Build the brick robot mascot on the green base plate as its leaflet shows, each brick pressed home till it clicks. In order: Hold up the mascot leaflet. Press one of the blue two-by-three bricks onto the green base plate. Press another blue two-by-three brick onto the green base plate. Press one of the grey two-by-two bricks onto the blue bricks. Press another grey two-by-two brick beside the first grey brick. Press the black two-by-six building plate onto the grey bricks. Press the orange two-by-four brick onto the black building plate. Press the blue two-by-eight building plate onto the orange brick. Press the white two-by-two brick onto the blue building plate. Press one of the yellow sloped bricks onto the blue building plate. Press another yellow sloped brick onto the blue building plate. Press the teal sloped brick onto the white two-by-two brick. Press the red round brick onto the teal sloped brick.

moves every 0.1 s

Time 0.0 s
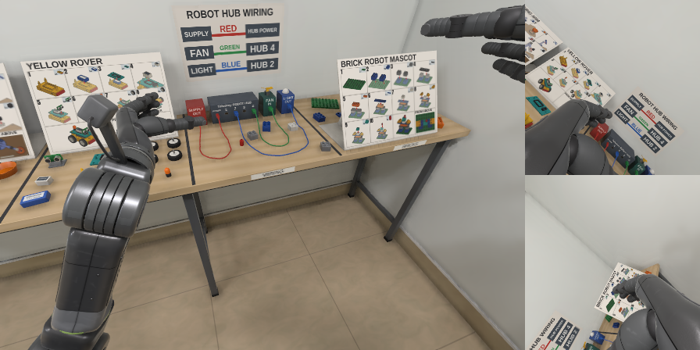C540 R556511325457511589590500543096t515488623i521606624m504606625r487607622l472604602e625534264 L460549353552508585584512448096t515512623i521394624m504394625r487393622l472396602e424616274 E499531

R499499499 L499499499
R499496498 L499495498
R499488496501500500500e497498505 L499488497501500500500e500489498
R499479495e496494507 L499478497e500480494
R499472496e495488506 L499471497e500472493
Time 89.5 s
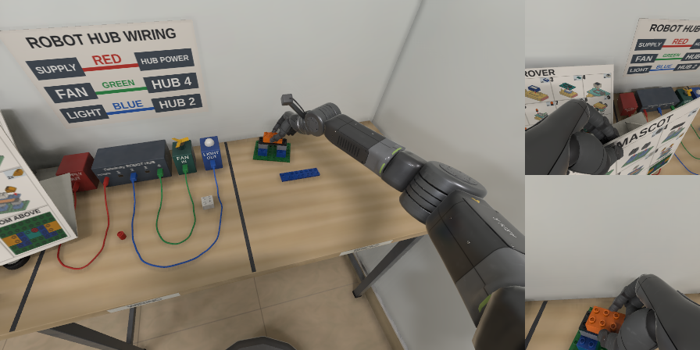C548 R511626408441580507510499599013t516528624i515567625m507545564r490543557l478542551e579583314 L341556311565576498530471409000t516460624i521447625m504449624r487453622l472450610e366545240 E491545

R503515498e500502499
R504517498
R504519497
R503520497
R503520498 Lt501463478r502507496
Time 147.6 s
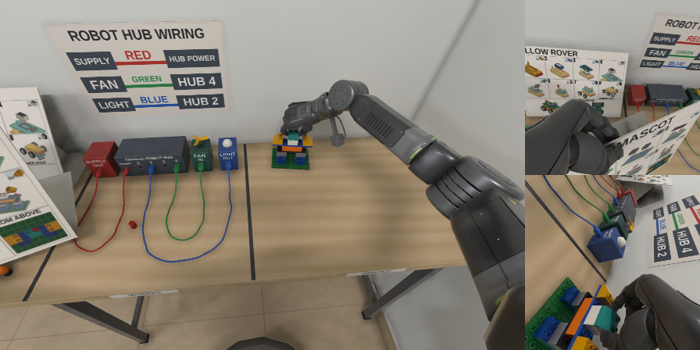C548 R526616400503588548400500506013t513529623i515568625m507545563r490543556l478542551e588579312 L341556311565576498531471410000t516460624i521448625m505449624r488451621l472450610e366545240 E491545

hold
R501508499
R501504499t505532487i506466486
R500501499t501511497i502487497
R500500499t499500500i500501500
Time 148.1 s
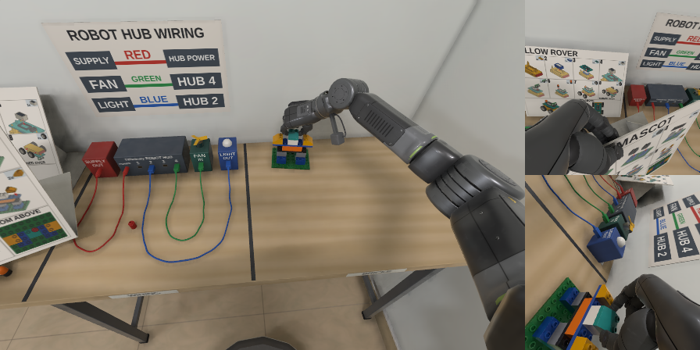C548 R526616399503588547400500506014t514527624i515568625m507545563r490543556l478542551e588578312 L341556311565576498531471410000t516460624i521448625m505449624r487451621l472450610e366545239 E491545

Rt499499500i499502500
R501500499t500499499i500503500
Ri500502500
R501497499t501494500i500505500m500500502r500499501l500499501
R499487499499501500500t501490501i500507500m500499506r500500503
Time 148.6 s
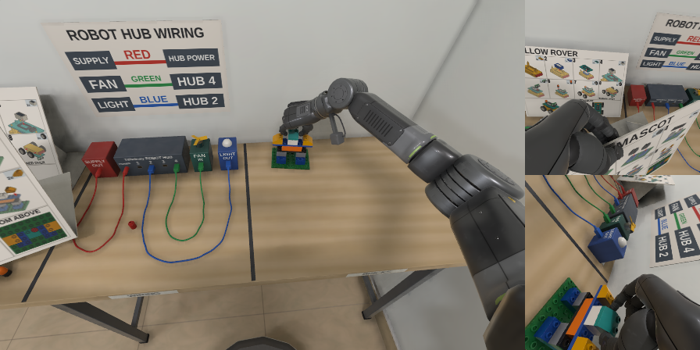C548 R526616399504588547400501506021t514523623i514574625m507545563r490542557l478541551e588578312 L341556311565576498531471410000t516460624i521448625m505449624r487451621l472450610e366545239 E491545

R496477497497503500500t501492501i500505500m500498507r500498506l500499504
R482474489493507501500t501496501i501501500m500499507r500499504l500499503
R467478480489511502500t501504500i501497500m499500507r500498507l501498507
R456486474486513503500t501506500i501495500l501499506
R453492472486514503500
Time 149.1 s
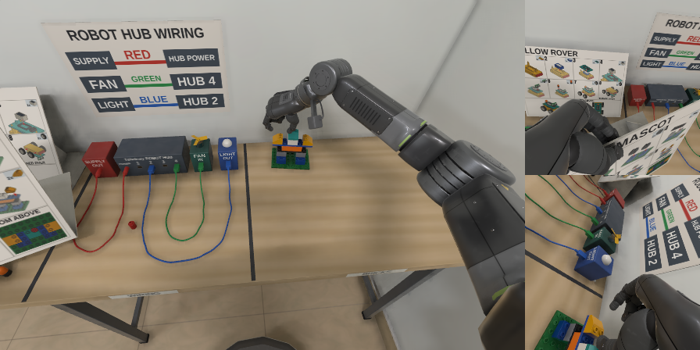C548 R512606390507595531402500522023t515521624i515574625m506543574r490540565l479539559e584573315 L341556311565576498531471410000t516460624i521448625m505449624r487451621l472450610e366545239 E491545

R452497471486514504500t500504500i500496500m500500501e476496509
R452498471486514505500t500503500i500496500e475496509
R452499471486514506500
R452499471486515506500t500504499i500496499
R452498471487515507500t502518496i502483496m500500497r500500498l500500498
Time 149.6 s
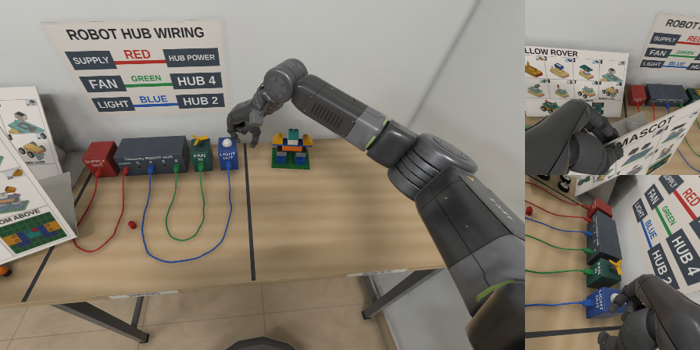C548 R487606375503600506411501545015t515526624i516569625m506543574r490540566l479539560e571573319 L341556311565576498531471410000t516460624i521448625m505449624r487451621l472450610e366545239 E491545

R454499471487514507500t500503500i500497500m500501500r501500500l501500500
R454500471488514508500t501514497i501487497m500500498r500500498l500500498
R453499471488514509500t499490502i498509502m500500502r500500501l500500501
R454500470489514509500m500500501e474507499
R454502470489514510500e474508498
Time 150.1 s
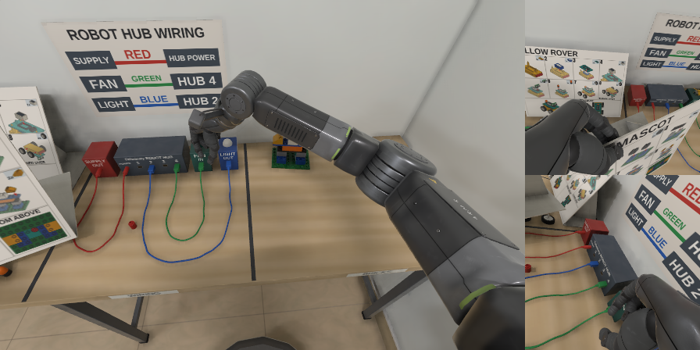C548 R465606362490599487423500563010t516530623i515565625m506543574r490540565l478539559e558576319 L341556311565576498531471410000t516460624i521448625m505449624r487451621l472450610e366545239 E491545

R455504471490514510500
R455506471490514511500
R455509470490515512500
R455512470491515512500 Lt504462477i498524487r501505498
R457517471492514512500
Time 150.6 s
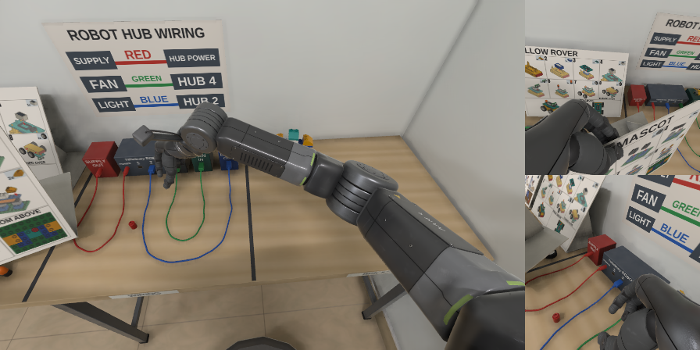C548 R441611347467591476441500581016t515525624i515569625m506544574r490540566l478539560e546585316 L342556311565576498531471410000t516460624i521448625m505449624r487451621l472450610e366545239 E491545

R459521472493514513500
R464529474493514513500e480526483
R470534478494513513500e486517488
R480536485495512511500e493511492 Li497523488r502506497
R489532490496510509500e497509493
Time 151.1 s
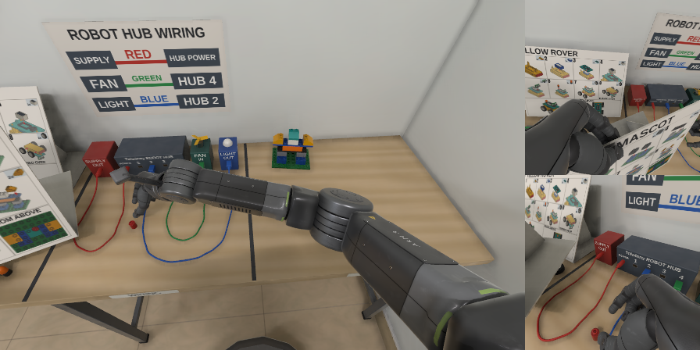C548 R422627335443578476462500592017t515525624i515569625m506544574r490540566l478539560e538595309 L342556311565576498531471410000t516460624i522448625m505449624r488452622l472450610e366545239 E491545

R496525494497507507500e499508494
R499517497499504505500e500507496 Lr501505498
R501509499e499504498
R501503499500501501500e498502499
hold
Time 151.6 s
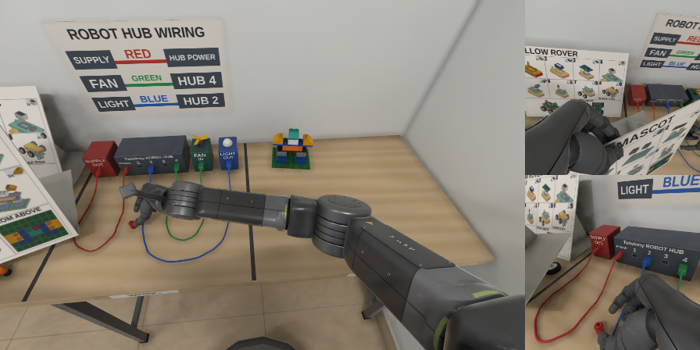C548 R421633335437574478467500594017t515525624i515569625m506544574r490540566l478539560e538598307 L342556311565576498531471410000t516460624i522447625m505449624r488451622l472450610e366545239 E491545

hold
hold
hold
R502498500
R502497500
hold
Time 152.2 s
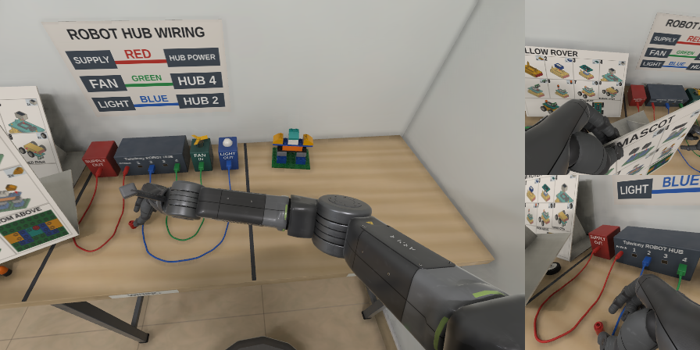C548 R421633335437574478467500594017t515525624i515569625m506544574r490540566l478539560e539598307 L342556311565576498531471410000t516460624i522447625m505449624r488451622l472450610e366545239 E491545

hold
hold
R498504498
R494508497e491498498
R493510496e489496499
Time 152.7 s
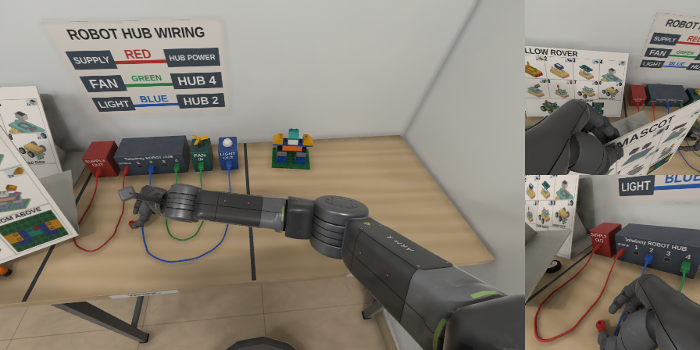C548 R419635334437574478467500594017t515525624i515569625m506544574r490540566l478539560e537598307 L342556311565576498531471410000t516460624i522447625m505449624r488451622l472450610e366545239 E491545

R493508497e490495500
R495509497e491497499
R496506497t500503500i500498500e491497499
R497504498t500505500i500496500e493498499
R498503499
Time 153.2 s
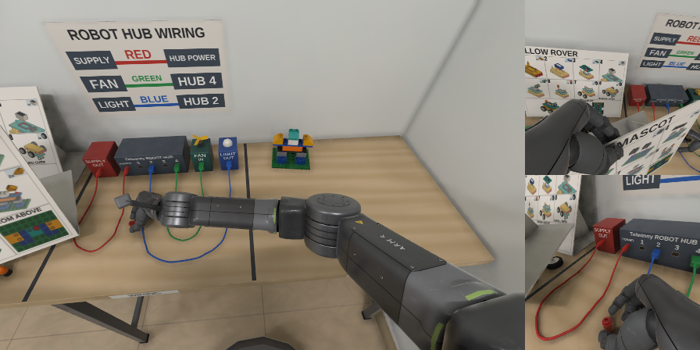C548 R417639333437574478467500594012t515528624i515566625m506544574r490540566l478539560e534596307 L342556311565576498531471410000t516460624i522447625m505449624r488451622l472450610e366545239 E491545

Rt500504500i500496500
Rt500504500i500496500
Ri500496500
Rt499503500i500496500
Rt500504500i501496500
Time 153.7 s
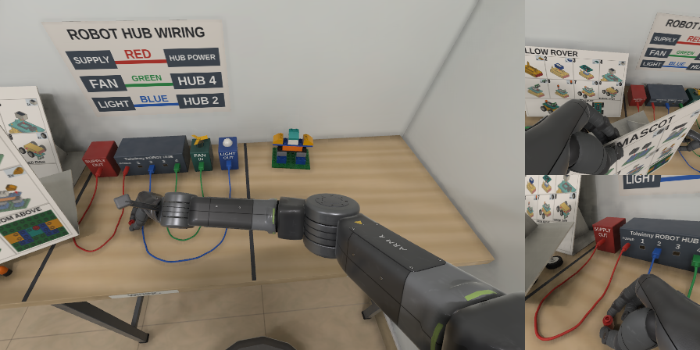C548 R416639333437574478467500594005t515532624i515562625m506544574r490540566l478539560e533596307 L342556311565576498531471410000t516460624i522447625m505449624r488451622l472450610e366545239 E491545

Ri501495500
Rt500503499i500497499
Rt501507497i501492497m500500498r500500498l501500498
Rt501512496i502488495m500500497r500500497
Rl501500497
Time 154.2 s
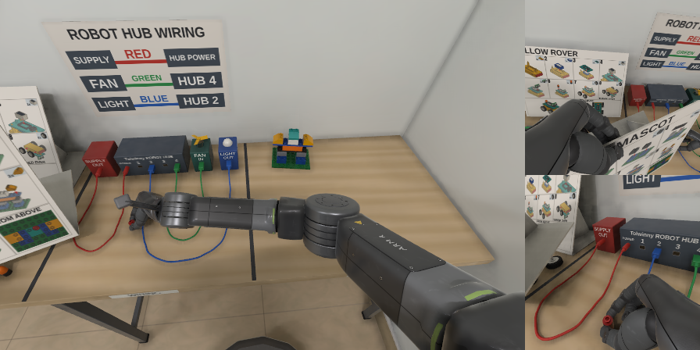C548 R416640333437574478467500594003t515533624i516559625m506544572r490540564l479539558e533596307 L342556311565576498531471410000t516460624i522447625m505449624r488451622l472450610e366545239 E491545

Rt501512496m500500497r500500497 Li497523488r501506497
Rm500500497r500500497l501500497
R501496499m500500497
R501486499500501500500m500500497r500500497l500500498
R502474499500502500500m500500497l500500498e501488507
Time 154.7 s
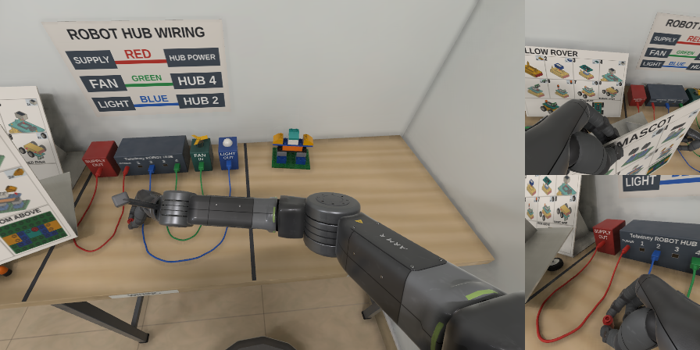C548 R416638333437574478467500595003t515534624i516559625m506544568r490540560l479539555e533596307 L342556311565576498531471410000t516460624i521447625m505449624r488452622l472450610e366545239 E491545

R504459500500503500500e503474515
R507450502500503500500m500500497r500501497l500501498e505468518
R511445506500504500500e508474515
R518446509500504500500
R529455515500504500500m500501498r499501499l500501499
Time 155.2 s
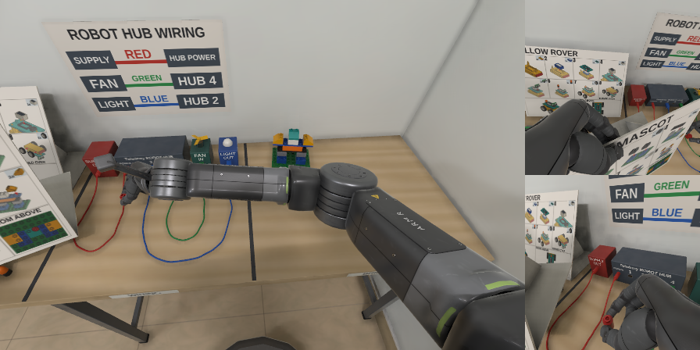C548 R422612336435574483474499597003t515534624i516560625m506544565r490541557l479540552e538584314 L342556311565576498531471410000t516460624i521447625m505449624r488452622l472450610e366545239 E491545

R538465521500504500500
R546481526500504500500
R549491528500504500500t502512497m500500499r500502499l500501499e541494506
R551498529500504500500e543495503
R551498529500504500500e541495501
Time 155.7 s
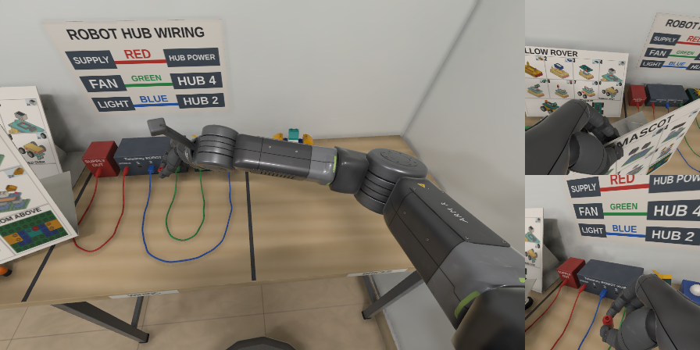C548 R444605350434575488482500598003t516534624i516560625m506545563r490543556l478542551e557580318 L342556311565576498531471410000t516460624i521447625m505449624r488452622l472450610e366545239 E491545

R551499529500504500500e540496498
R551499529500504500500e539495496
R551499530500504500500e538494495
R551499529500504500500e536494494
R551499529500504500500e534493493
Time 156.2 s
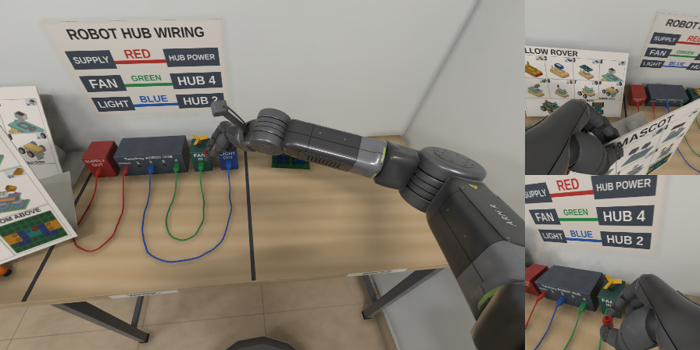C548 R467606364434575492488500599003t516534624i516560625m506545563r490543556l478542551e577577316 L341556311565576498531471410000t516460624i521447625m505449624r488452622l472450610e366545239 E491545

R551498529500504500500e532492491
R551499530500504500500e529492491
R551499529500504500500e526493491
R551499529500504500500e524493491
R552498530500505500500e522493491
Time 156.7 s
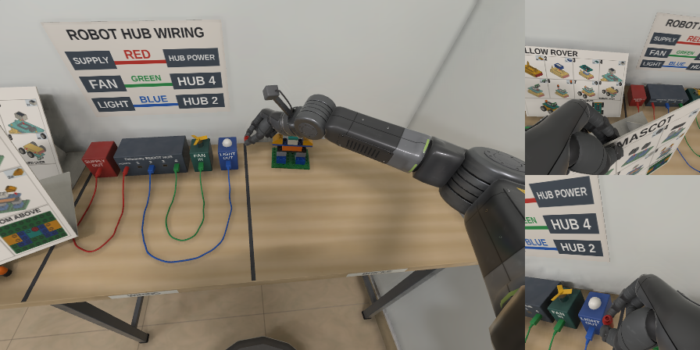C548 R494605381433575497496500600003t516534624i516560625m506545563r490543556l478542551e591573312 L341556311565576498531471410000t516460624i521447625m505449624r488452622l472450610e366545239 E491545

R552499530500505500500e519493491
R551499529500504500500e516494492
R550499528500504500500e513495493
R549500528501504500500e510497495
R544500525501504500500
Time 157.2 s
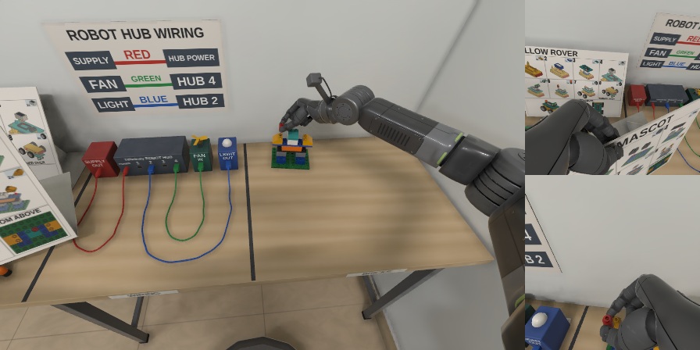C548 R517606394434575502502500600003t516534624i516560625m506545563r490543556l478542551e599571308 L341556311565576498531471410000t516460624i521447625m505449624r488452622l472450610e366545239 E491545

R538501521500504500500
R527505515
R517509509500502500500
R508507503
hold
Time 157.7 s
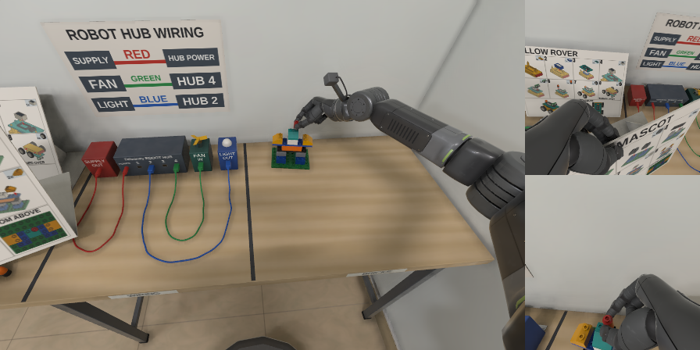C548 R529609402434575505506500600003t516534624i516560625m506545563r490543556l478542551e600572307 L341556311565576498531471410000t516460624i521447625m505449624r488452622l472450610e366545239 E491545

R502499499
hold
hold
R501500499501500499500
R501502498
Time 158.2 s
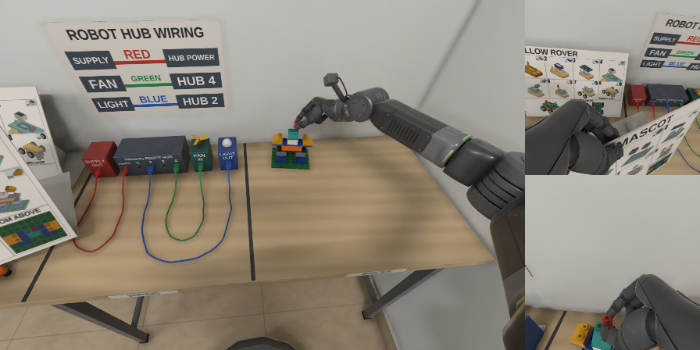C548 R529609402434575505506499600003t516534624i516560625m506545563r490543556l478542551e600572307 L341556311565576498531471410000t516460624i521447625m505449624r488452622l472450610e366545239 E491545

R500503498
R501503498500500499500
R501502499
hold
hold
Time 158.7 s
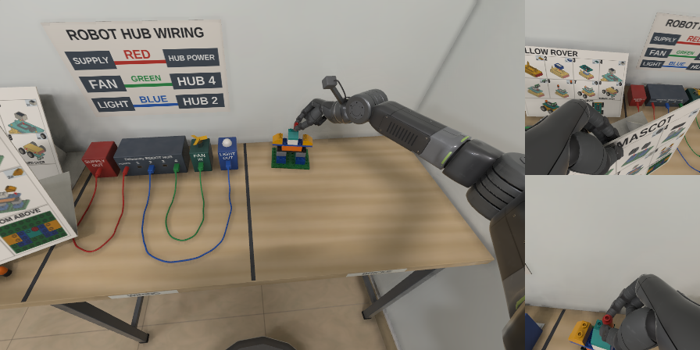C548 R529610401435576505506498600003t516534624i516560625m506545563r490543556l478542551e600572307 L341556311565576498531471410000t516460624i521447625m505449624r488452622l472450610e366545239 E491545

hold
R502500499
R502500498
hold
R501500499
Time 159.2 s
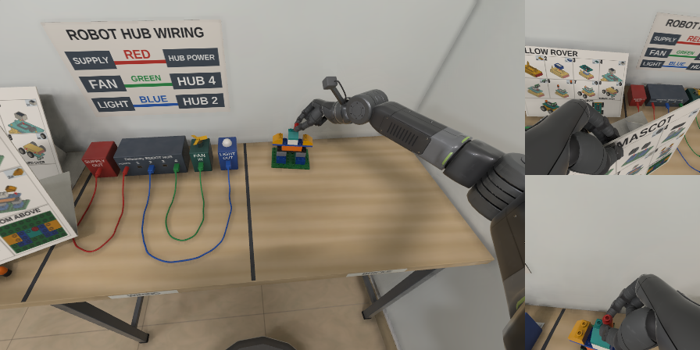C548 R529610401435576505506499600003t517534624i516560625m506545563r490543556l478542551e600572307 L341556311565576498531471410000t516460624i521447625m505449624r488452622l472450610e366545239 E491545

hold
hold
R501501499t501519493i503482494m500500501l500500501
R501502499t502526489i504475489
R501504499
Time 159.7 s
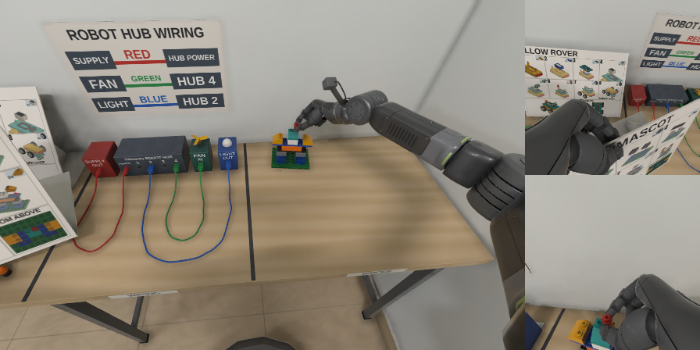C548 R529611401435576505506498600002t517535624i517560625m506545563r490543556l478542551e600572307 L341556311565576498531471410000t516460624i521447625m505449624r488452622l472450610e366545239 E491545

R502505498t502526488i504474488l501500500
R502507498m500500499
R502507498t502526489
hold
R502507498
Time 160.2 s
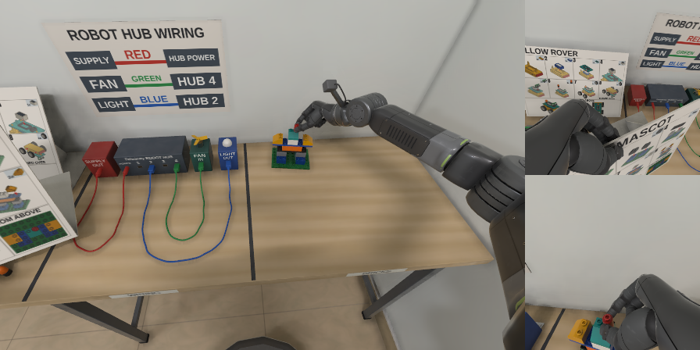C548 R529611401435575506506498600002t517536624i516560625m507545563r490543556l478542551e600573307 L341556311565576498531471410000t516460624i521447625m505449624r488452622l472450610e366545239 E491545

hold
hold
R502504499 L514498501500501500500
R501501499t501520492i504480492 L528498503
R501500499t500507498i501493498 L543498504500502500500
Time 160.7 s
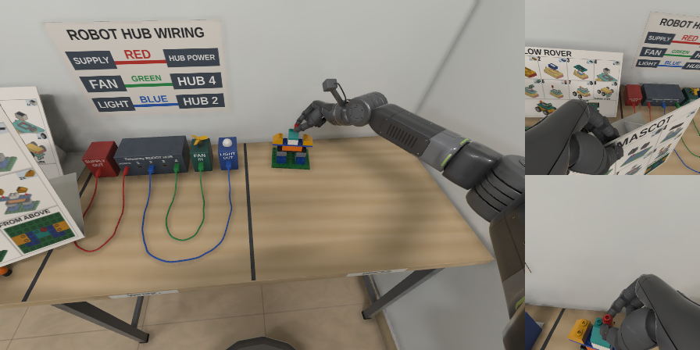C548 R529611401435576506506498600002t517535624i516560625m507545563r490543556l478542551e600573307 L346556312565576498530471409000t516460624i521447626m505449624r488452621l472450610e365547236 E491545

R501499499t500499500i500501500 L554497504500503500500
Rt500499500i499501500 L560497505500503500500
Rt500498500i499502500 L560497505500503499500
Rt500498500i499502500 L561498505500503499500
R500496499t500498500 L560498505500503499500
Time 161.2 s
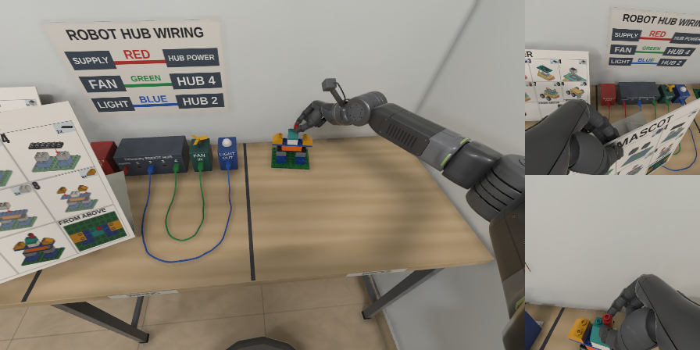C548 R529611401435576505506499600007t517532624i515563625m506545563r490543556l478542551e600573307 L377556315565576494526471408000t516460624i521447626m505449624r488452621l472450610e364550227 E491545

R500487499t500492500i500507500m500500502r500499502l500499501 L561498506500503499500
R501475499500501501500t499486500i500513500m500499507r500500504l501498505e503487501 L561497506500503499500e500497505
R502461499500503500500t499482500i500517500m500500506r500499504l500499503 L561498506500503500500
R502452499500506500500t499483500i500515500m500500506r500498506l501498505 L560497505500503500500
R502447498500507500500t499489500m500500506r500499504l500499504 L560498505500503500500
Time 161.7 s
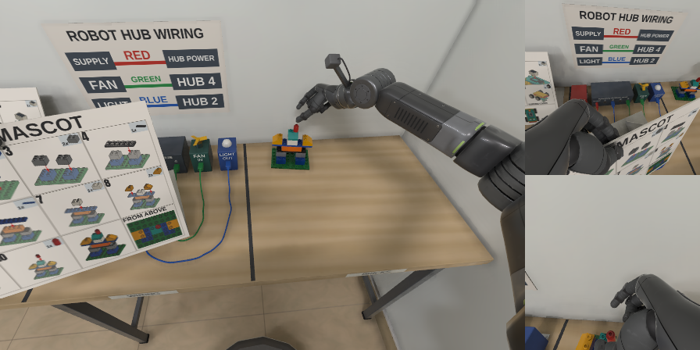C548 R528598401435576508511499599032t516515624i515580626m506544569r490542561l478540555e601567307 L404556318564576491521471407000t516460624i521447626m505449624r488452622l472450610e364550230 E491545

R502445498500507500500 L561498505500503499500
R503444498500507500500r500500502 L561498506500503499500e504495527
R504445498499507500500i500501500r500500502l500500502 L560498506500503500500e505493529
R505445498499507500500e498473503 L560498506500503500500e509492533
R506445497500507499500r500499501e497472503 L561498505500503500500e512493537
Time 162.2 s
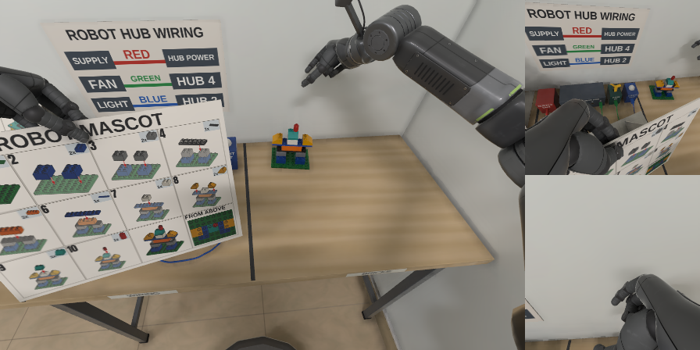C548 R530571401437576515523500597040t515509624i515584625m506544574r490541565l478539560e602555308 L434556321564576488516471406000t516460624i521447626m505449624r488452622l472450610e366547244 E491545

R510446496500507499500r500499501e497474502 L560498505500503500500e515493539
R515451495500506500500e499478500 L560498505500503500500e516491542
R523466495500505500500 L560498505500503499500e521488542
R529483494499505500500 L560498505500503499500
R527493494499504500500 L561498505500503500500
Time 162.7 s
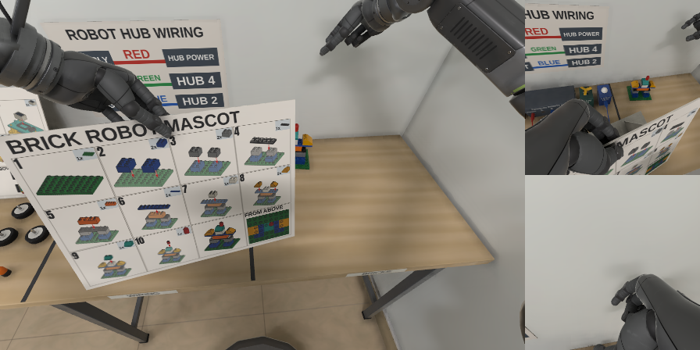C548 R539551399439576522533500594040t515509624i515584625m506544574r490540566l478539560e604546306 L464556324564575484511471405000t516460624i521447626m505449624r488452621l472450610e376542264 E491545

R521497495500503500500 L560499506500503500500
R512499496 L559499506501503500500
L559498506501503499500e538488537
L558498505500503499500e542488535
L558498505500503500500e546488533
